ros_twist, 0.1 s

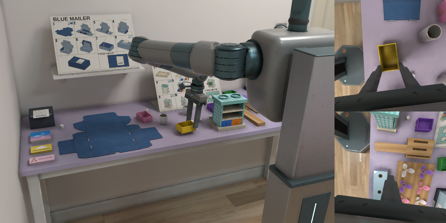R 569 -325 220, 0 0 -100, 100 -2 0, 0. L 515 168 46, -2 10 -99, 98 17 0, 56. Base. Camera -884 783 762, 87 -30 -39, -32 -95 1

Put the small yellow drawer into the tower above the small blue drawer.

right_twist: {linear: {x: 0.000, y: 0.000, z: 0.000}, angular: {x: 0.00, y: 0.00, z: 0.00}}
right_gripper: {position: 0.000}
left_twist: {linear: {x: -0.075, y: -0.065, z: 0.093}, angular: {x: -0.02, y: -0.02, z: -0.72}}
left_gripper: {position: 0.054}
cmd_vel: {linear: {x: 0.000, y: 0.000}, angular: {z: 0.00}}
